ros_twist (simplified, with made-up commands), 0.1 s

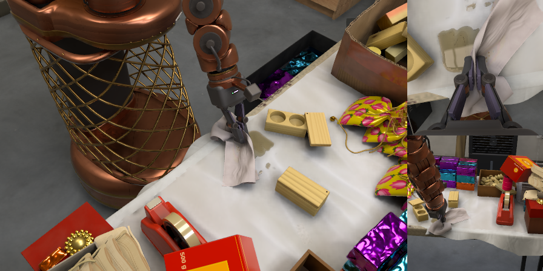R 601 -154 770, 47 -13 -87, -27 -96 0, 2. Camera 864 -621 1413, -39 50 -77, 79 62 0

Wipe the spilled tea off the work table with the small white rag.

twist: {linear: {x: 0.045, y: 0.073, z: -0.002}, angular: {x: 0.00, y: 0.00, z: 0.00}}
gripper: {position: 0.000}
